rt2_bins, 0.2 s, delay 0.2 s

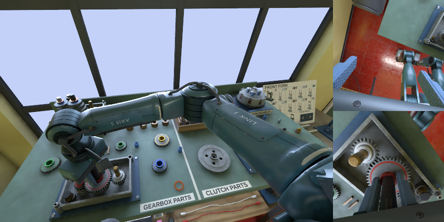R 389 94 69, 0 0 -100, -80 61 0, 29. L 320 368 270, -1 0 -100, 0 -100 0, 110. Base. Head -20 38. Camera 111 -30 490, 74 -27 -61, -34 -94 0

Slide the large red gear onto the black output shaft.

0 128 128 128 128 128 128 255 128 128 128 128 128 128 0 128 128 128 128 128
